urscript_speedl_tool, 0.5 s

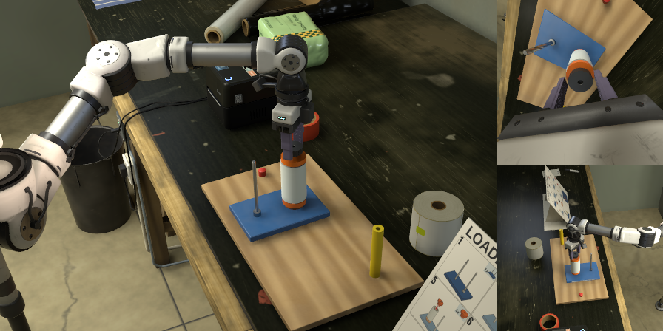R 52 801 1202, 0 100 1, 42 -1 91, 52. Camera 995, -3 57 82, 100 6 0

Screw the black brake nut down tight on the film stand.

speedl(in_tool([0.001, -0.001, 0.000, 0.00, 0.00, 0.05]), a=5)
rq_move(183)
